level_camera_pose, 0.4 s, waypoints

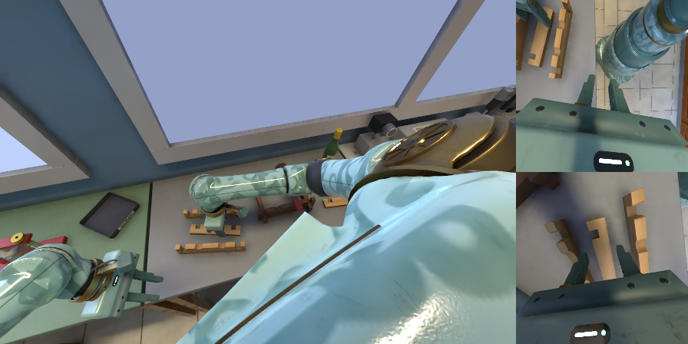R -115 637 274, 5 100 0, -3 0 -100, 51. L -237 531 76, 48 88 3, 4 1 -100, 26. Base. Head -45 52. Camera 688, 0 79 61, 100 0 0
R471659319505600500497500400051 L441633269548588503504501400026 B500500500 E500500

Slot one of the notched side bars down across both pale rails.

R472668318505600500497500400051
